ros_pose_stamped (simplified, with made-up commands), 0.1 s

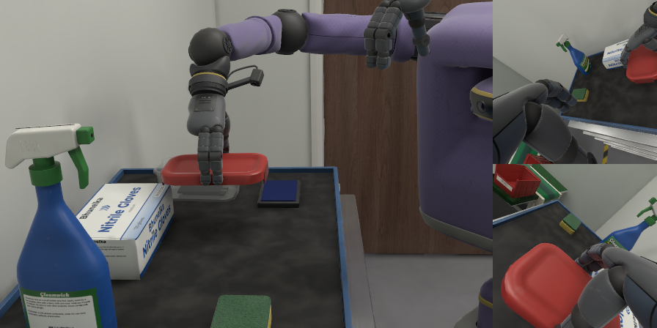R 633 -260 1067, -1 2 -100, 73 68 1, 83, tips 17 -15 102, 26 94 106, 7 94 106. L 468 -28 1249, 0 0 -100, -100 0 0, 83, tips 17 11 104, 26 -92 107, 7 -92 107. Camera 1153 491 1391, -57 -75 -34, -78 62 -5
right_pose: {position: {x: 0.6333, y: -0.2596, z: 1.0666}, orientation: {x: -0.397, y: -0.918, z: -0.006, w: 0.009}}
right_gripper: {position: 0.0826}
right_thumb: {thumb_x: 0.0174, thumb_y: -0.0155, thumb_z: 0.1021}
right_index: {index_x: 0.0263, index_y: 0.0938, index_z: 0.1059}
right_middle: {middle_x: 0.0072, middle_y: 0.0938, middle_z: 0.1059}
left_pose: {position: {x: 0.4682, y: -0.0278, z: 1.2487}, orientation: {x: 0.708, y: -0.707, z: -0.001, w: 0.000}}
left_gripper: {position: 0.0826}
left_thumb: {thumb_x: 0.0168, thumb_y: 0.0108, thumb_z: 0.1042}
left_index: {index_x: 0.0263, index_y: -0.0918, index_z: 0.1065}
left_middle: {middle_x: 0.0072, middle_y: -0.0918, middle_z: 0.1065}

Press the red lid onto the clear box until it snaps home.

right_pose: {position: {x: 0.6192, y: -0.3151, z: 1.0649}, orientation: {x: -0.401, y: -0.916, z: -0.001, w: 0.017}}
right_gripper: {position: 0.0790}
right_thumb: {thumb_x: 0.0162, thumb_y: -0.0098, thumb_z: 0.1036}
right_index: {index_x: 0.0263, index_y: 0.0838, index_z: 0.1080}
right_middle: {middle_x: 0.0072, middle_y: 0.0874, middle_z: 0.1071}
left_pose: {position: {x: 0.4683, y: -0.0278, z: 1.2485}, orientation: {x: 0.708, y: -0.707, z: -0.001, w: 0.000}}
